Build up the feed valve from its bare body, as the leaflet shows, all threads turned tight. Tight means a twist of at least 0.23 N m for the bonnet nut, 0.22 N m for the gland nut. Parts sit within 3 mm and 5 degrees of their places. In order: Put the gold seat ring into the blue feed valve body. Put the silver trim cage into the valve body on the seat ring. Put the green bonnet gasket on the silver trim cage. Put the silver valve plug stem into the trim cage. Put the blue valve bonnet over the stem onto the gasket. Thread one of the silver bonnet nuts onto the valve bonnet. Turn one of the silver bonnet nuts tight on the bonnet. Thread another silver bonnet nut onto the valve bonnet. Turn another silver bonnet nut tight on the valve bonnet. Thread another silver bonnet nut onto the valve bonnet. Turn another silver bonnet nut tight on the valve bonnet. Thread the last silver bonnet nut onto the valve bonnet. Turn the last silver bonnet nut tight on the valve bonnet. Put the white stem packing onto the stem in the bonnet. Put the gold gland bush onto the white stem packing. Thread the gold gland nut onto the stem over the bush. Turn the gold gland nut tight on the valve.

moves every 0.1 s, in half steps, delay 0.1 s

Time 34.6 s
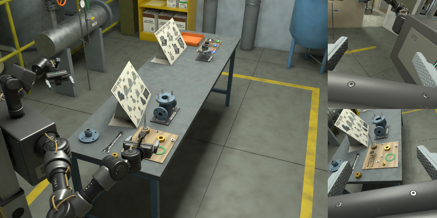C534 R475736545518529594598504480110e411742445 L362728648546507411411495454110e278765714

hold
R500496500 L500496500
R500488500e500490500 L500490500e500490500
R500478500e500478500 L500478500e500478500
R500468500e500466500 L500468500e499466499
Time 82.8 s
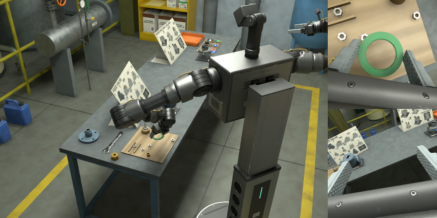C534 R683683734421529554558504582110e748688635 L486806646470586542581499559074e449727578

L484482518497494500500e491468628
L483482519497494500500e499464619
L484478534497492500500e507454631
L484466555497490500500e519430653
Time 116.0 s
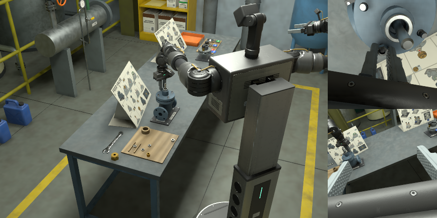C534 R683683734421529554558504582110e748688635 L494787740500600500416500446016e511702682

L500502500
hold
hold
L499500501500536500500
L499500501500574500500
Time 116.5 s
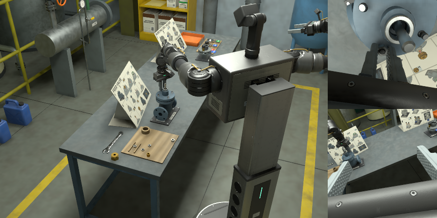C534 R683683734421529554558504582110e748688635 L494788740500600500415500447016e511703682

L499500501500600500500
L499500501500612500500
L500500500500618500500e483478495
L500500500500620500500e491490498
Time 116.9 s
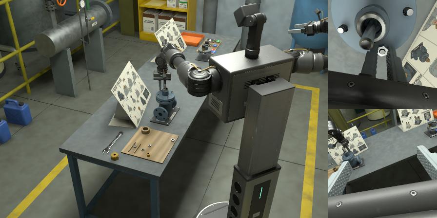C534 R683682734421529554558504582110e748688635 L494788740500600500402500519016e507698681

L500500500500618500500e496498499
L500500500500618500500e500502500
L500500500500618500500e501504501
L500500500500620500500e501502501
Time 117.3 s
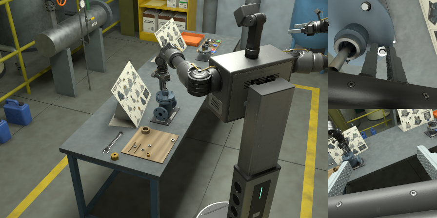C534 R683683734421529554558505582110e748688635 L494788740500600500451500587016e506697680

L500500500500618500500e499500501
L500500500500618500500e499498501
L500500500500618500500e499500501
L500500500500618500500e500502503
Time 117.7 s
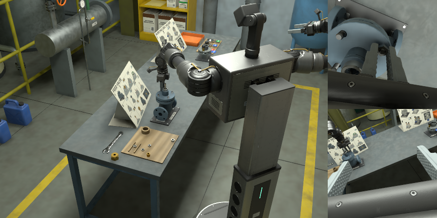C534 R683683734421529554558505582110e748688635 L494788740500600500534500594016e506697680

L501500499500618500500e499500501
L501500499499618501500e501496501
L501500499500618500500e499498501
L500500500500618500500e500500500
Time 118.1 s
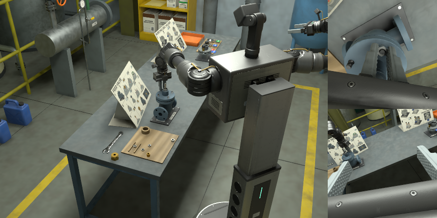C534 R683683734421529554558504582110e748688635 L494788740500600500594500535016e506697680

L500500500500618500500e500500500
L500500500500618500500e500500500
L499500499500616500500e500502500
L499500499500614500500e499502501
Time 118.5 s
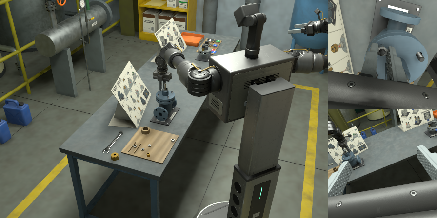C534 R683683734421529554558505582110e748688635 L494788740500600500587500451016e506697680

L499500499499606501500e503500500
L499500499499592501500
L499500499500554500500e499500499
L499500499500518500500
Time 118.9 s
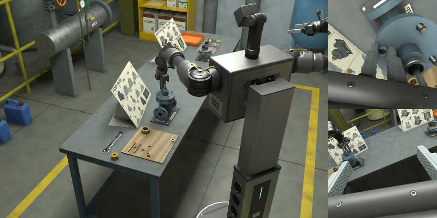C534 R683683734421529554558505582110e748688635 L494788740500600500535500406016e505696680

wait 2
L499500499500500500500
hold
L499500499500500500510
L499500499500500500508
hold
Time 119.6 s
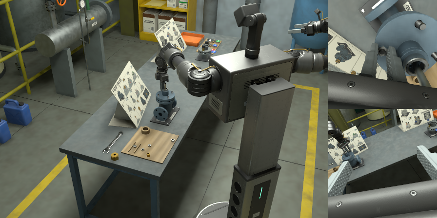C534 R683683734421529554558505582110e748688635 L494788740500600500532500405016e505697680

hold
L501498501500474500500
L501498501500428500500
L501500501500396500500
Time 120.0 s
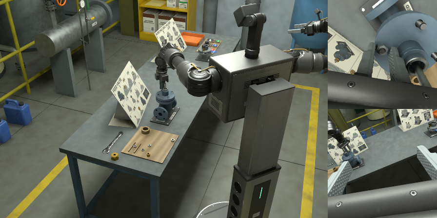C534 R683683734421529554558504582110e748688636 L494788740500600500538500408024e506697680

L500500500500382500500
L501502499500380500500
L501500499500382500500e523518504
L500500500500380500500e509506502
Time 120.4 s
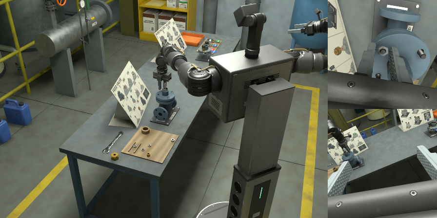C534 R683683734421529554558505582110e748688636 L494788740500600500593500464024e511703682

L497500500500382500500e500500500
L499500499500382500500e499498501
L500500500500380500500e500498500
L500500500500382500500e499498501
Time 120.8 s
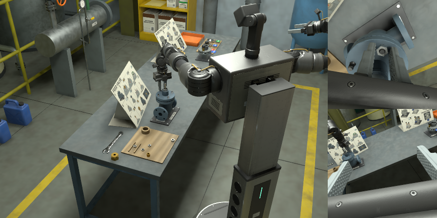C534 R683683734421529554558505582110e748688636 L494788740500600500588500548024e512704682

L500500500500380500500e500500500
L500500500500380500500e500500500
L500500500500380500500e500500500
L499500499500380500500e500500500
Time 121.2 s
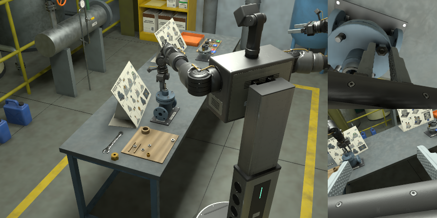C534 R683683734421529554558505582110e748688635 L494788741500600500520500598024e512704682

L499500499500382500500e499500499
L501500499500380500500e497498500
L501500499500380500500e500500500
L499498499500380500500e500500500
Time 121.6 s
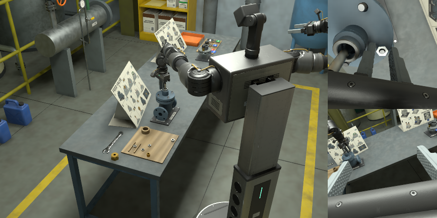C534 R683683734421529554558504582110e748688635 L494788740500600500437500578024e512704682

L500500500500380500500e500500500
L500500500500380500500e500498500
L500500500500380500500e500498500
L499500499500380500500e499500499
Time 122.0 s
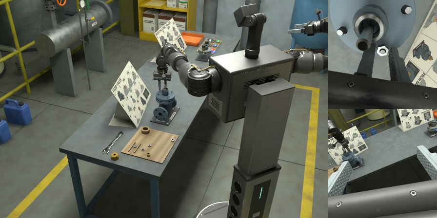C534 R683683734421529554558505582110e748688636 L494788740500600500400500503024e512704682

L500500500500380500500e510508501
L499498501500406500500
L500500500500454500500
hold
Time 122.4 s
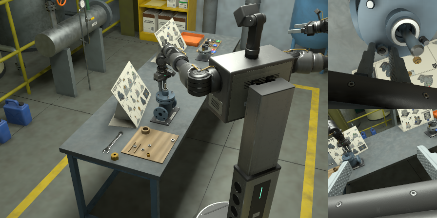C534 R683683734421529554558504582110e748688636 L494788740500600500429500429024e514705682

hold
hold
L500500500500500500476
hold
hold
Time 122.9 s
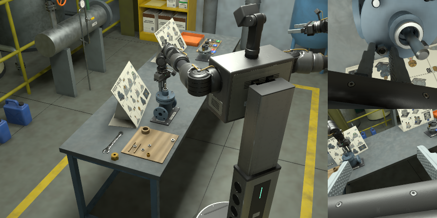C534 R683683734421529554558504582110e748688636 L494788740500600500434500425024e515705682

hold
hold
hold
L500498500500526500500
L500500500500572500500
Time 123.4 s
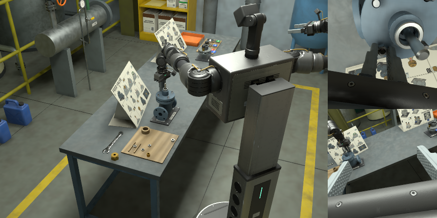C534 R683683734421529554558504582110e748688636 L494788740500600500434500425016e515705682

L500500500501606499500
L500500500501618499500
L500500500500620500500
L500500500500618500500
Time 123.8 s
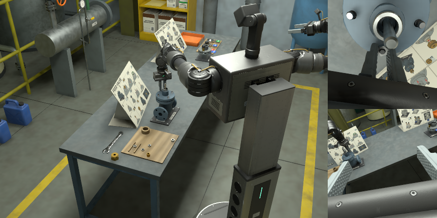C534 R683683734421529554558504582110e748688636 L494788740500600500402500482016e508700681

L500500500500618500500e493490496
L500500500500618500500e500502500
L500500500500616500500e501502501
L500500500500616500500e500500500
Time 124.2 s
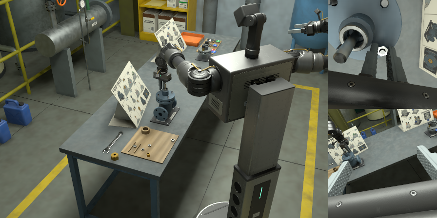C534 R683683734421529554558505582110e748688635 L494788740500600500423500564016e506697680

L500500500500618500500e500502503
L500500500499618501500e503498500
L500500500499618501500e503496500
L500500500500620500500e500500500
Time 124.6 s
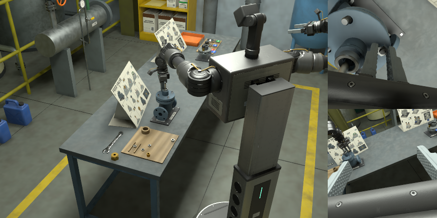C534 R683683734421529554558504582110e748688635 L494788740500600500497500600016e506697680

L500500500500618500500e500504503
L500500500500618500500e500502500
L500500500500618500500e499500501
L500500500500618500500e499498501
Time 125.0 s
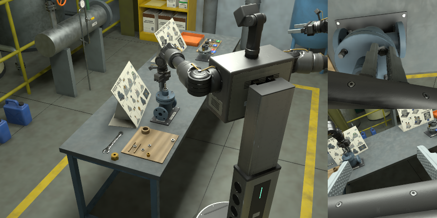C534 R683683734421529554558504582110e748688635 L494788740500600500575500566016e506697680

L500500500500618500500e500502500
L500500500500618500500e501504501
L500500500500620500500e501502501
L500500500500618500500e500500500
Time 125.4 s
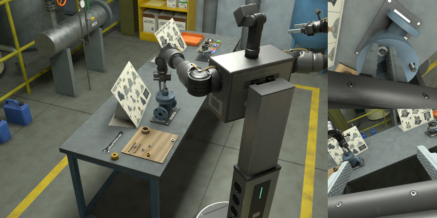C534 R683683734421529554558505582110e748688636 L494788740500600500599500486016e506697680

L500500500500618500500e500500500
L500500500500618500500e500500500
L500500500500594500500
L500500500500546500500e501502501
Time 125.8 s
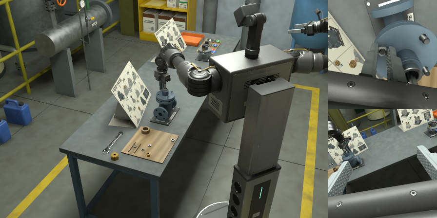C534 R683683734421529554558505582110e748688635 L494788740500600500554500416016e506697680

hold
hold
hold
L500498500500500500510
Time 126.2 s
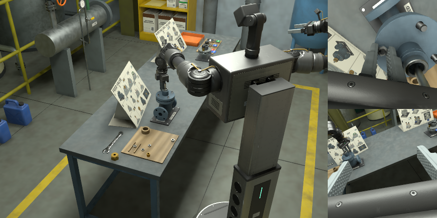C534 R683683734421529554558504582110e748688635 L494788740500600500535500407016e506697680

L500498500500500500508
hold
hold
L499500499500474500500
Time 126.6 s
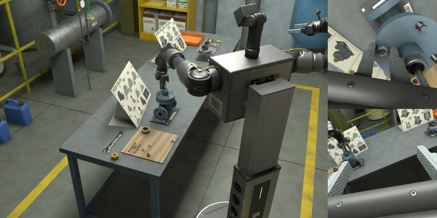C534 R683683734421529554558505582110e748688635 L494788740500600500535500406024e506697680

L500500500500428500500
L500500500500394500500
L500502500500382500500
L500502500500380500500e530526508
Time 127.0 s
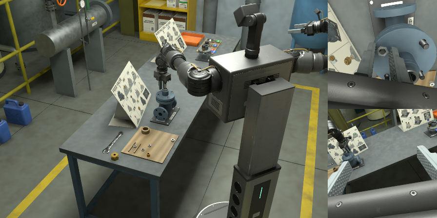C534 R683683734421529554558504582110e748688635 L494788741500600500580500439024e508700681

L501502499500382500500e517514505
L500498497500382500500e503502503
L499500499500382500500e500500500
L497500500500380500500e501500501
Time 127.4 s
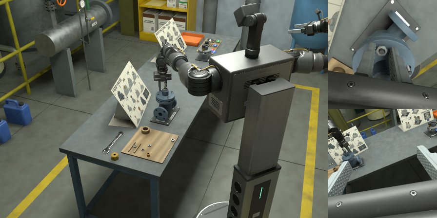C534 R683683734421529554558505582110e748688635 L494788740500600500598500522024e512704682

L500500500500380500500e501500501
L500500500500380500500e500500500
L501500499500380500500e499500499
L500500500500382500500e499498501
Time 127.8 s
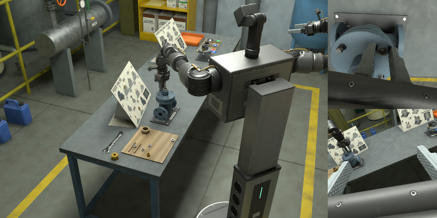C534 R683683734421529554558505582110e748688635 L494788740500600500546500589024e512704682

L499500499500382500500e500500500
L499500499500382500500e500500500
L500500500500378500500e500500500
L500498500500380500500e500498500
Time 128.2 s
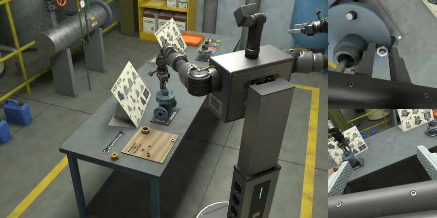C534 R683683734421529554558504582110e748688635 L494788740500600500462500592024e512704682

L500498500500382500500e506502500
L500500500500380500500e504502501
L501502499500380500500e501502499
L501500499500380500500e497498500
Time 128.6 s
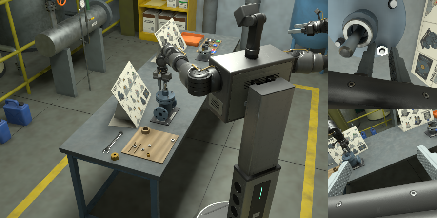C534 R683683734421529554558504582110e748688636 L494788740500600500405500530024e513704682

L499500499500382500500e497498500
L499500499500382500500e500500500
L500498500500380500500
L500500500500406500500e513510501
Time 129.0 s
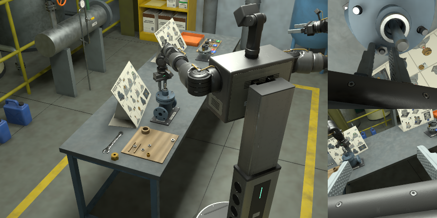C534 R683683734421529554558505582110e748688636 L494788740500600500416500446024e512704682

L501500501501452501500
hold
hold
hold
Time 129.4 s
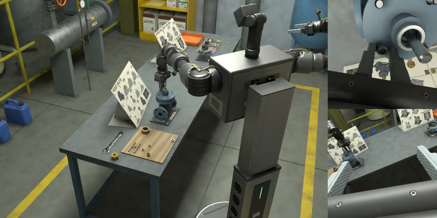C534 R683683734421529554558505582110e748688636 L494788740499600500437500423024e514705682

hold
L500500500500500500476
hold
hold
L500500500
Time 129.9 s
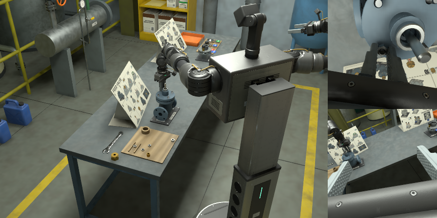C534 R683683734421529554558505582110e748688636 L494788740499600500437500423016e514705682

L500500500500508500500
L500500500500548500500
L500500500499592499500
L500500500499614499500
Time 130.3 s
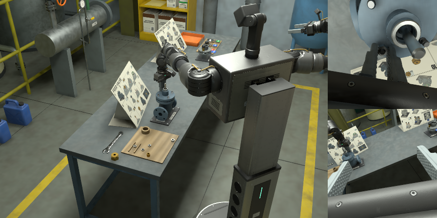C534 R683683734421529554558505582110e748688636 L494788740499600500421500439016e513704682

L500500500499620499500
L500500500500620500500
L500500500500620500500e484482497
L500500500500620500500e496496499
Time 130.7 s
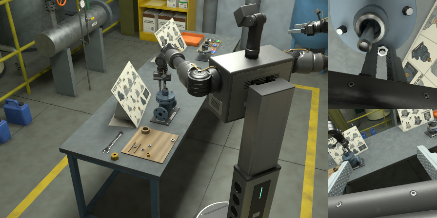C534 R683683734421529554558504582110e748688636 L494788740500600500402500521016e506698681

L500500500500618500500e499500501
L500500500500616500500e500500500
L500500500500620500500e500502503
L500500500500620500500e500502503
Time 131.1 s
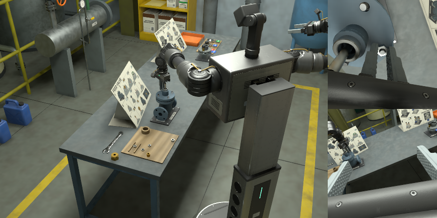C534 R683683734421529554558505582110e748688635 L494788740500600500453500588016e506697680

L500500500500620500500e499498501
L500500500500618500500e500500503
L500500500500620500500e500500503
L500500500500620500500e501502499
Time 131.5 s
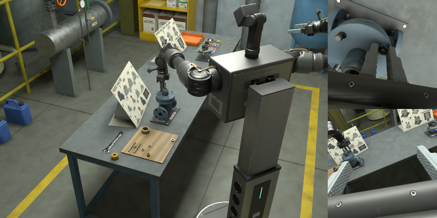C534 R683683734421529554558504582110e748688635 L494788740500600500537500593016e506697680

L500500500500618500500e501502501
L500500500500620500500e501500501
L500500500500620500500e501500501
L500500500500618500500e500498500
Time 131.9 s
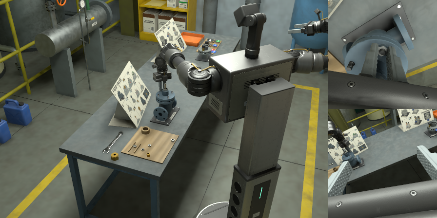C534 R683683734421529554558505582110e748688635 L494788740500600500595500531016e506698681

L500500500500618500500e500500500
L500500500500620500500e500500500
L500500500500618500500e500500500
L500500500500618500500e500498500
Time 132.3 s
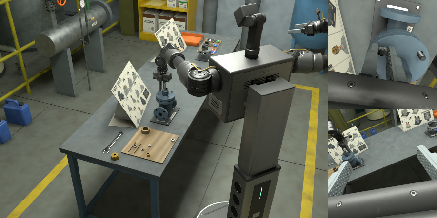C534 R683683734421529554558504582110e748688636 L494788740500600500585500448016e506697681

L500500500500612500500e500498500
L500500500500572500500
L500500500500526500500
hold
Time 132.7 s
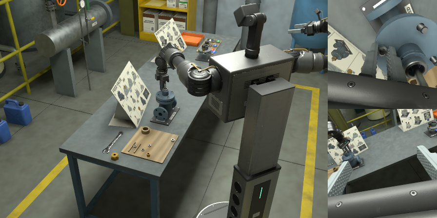C534 R683683734421529554558505582110e748688635 L494788740500600500538500407016e506697681

hold
L500500500500500500510
L500500500500500500508
hold
hold
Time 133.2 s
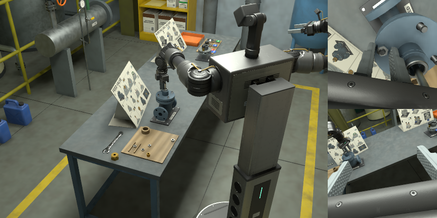C534 R683683734421529554558504582110e748688635 L494788740500600500537500407024e506697681

L499500499500492500500
L499500499500452500500
L500500500500408500500
L500500500500384500500e530536505
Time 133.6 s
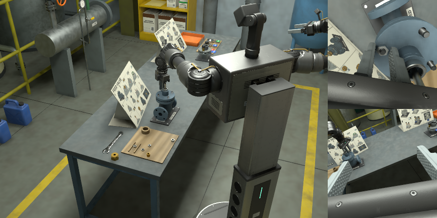C534 R683683734421529554558504582110e748688635 L494788740500600500558500418024e506698681

L500500500500382500500
L501500499500380500500e527524505
L501500499500380500500e510508504
L499500499500380500500e501502501
